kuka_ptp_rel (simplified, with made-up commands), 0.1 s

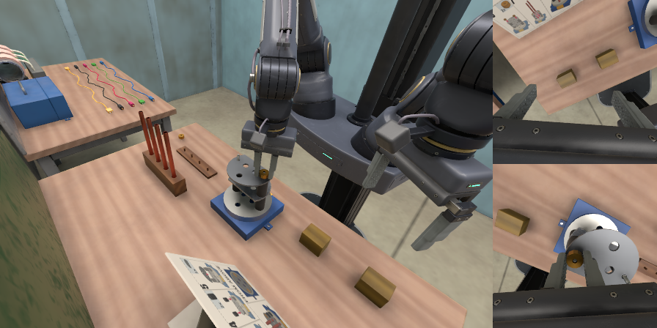R joints -33 51 6 90 -26 54 12, 425 72 183, 0 0 -100, 70 -72 0, 23. L joints 22 5 12 112 -24 61 -19, 365 324 281, 0 0 -100, -34 -94 0, 110. Torso joints 500. Base. Camera 694 396 552, -43 -64 -64, -86 52 5

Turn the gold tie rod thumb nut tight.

R: PTP_REL {A1 -1.99, A2 0.13, A3 -2.86, A4 -0.24, A5 2.73, A6 -0.47, A7 10.01}
R: GRIP(0.2)
